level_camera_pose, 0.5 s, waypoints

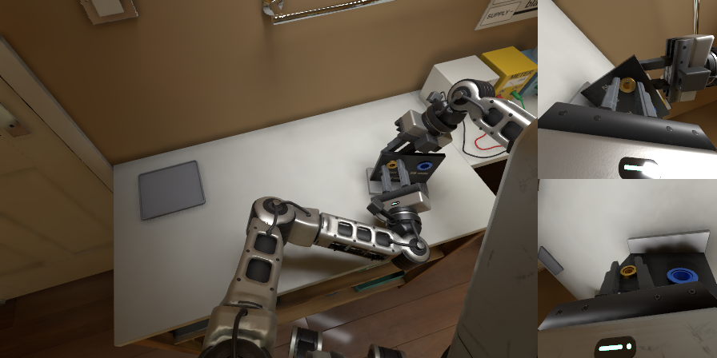R 280 592 445, -44 90 3, 90 44 -6, 27. L 276 596 408, 7 0 100, 73 -68 -5, 27. Base. Camera 690, -3 84 54, 100 4 0
R570648361456590503590544494027 L569649352507500600573432495027 B500500500

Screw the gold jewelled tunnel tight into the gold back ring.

R570648361456590503590544494001 L569649352508500600593537493000
